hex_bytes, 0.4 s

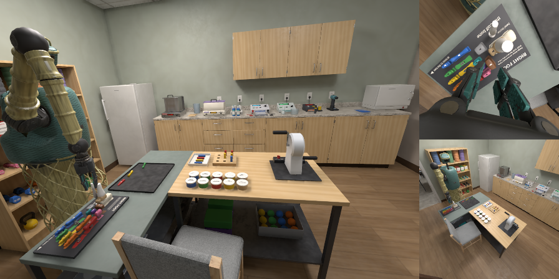R -693 520 841, 0 100 -1, 90 0 45, 31. Base. Camera 712, -2 33 94, 100 6 0

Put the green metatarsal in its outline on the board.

A8199B7FF7F27F5438B80800800800
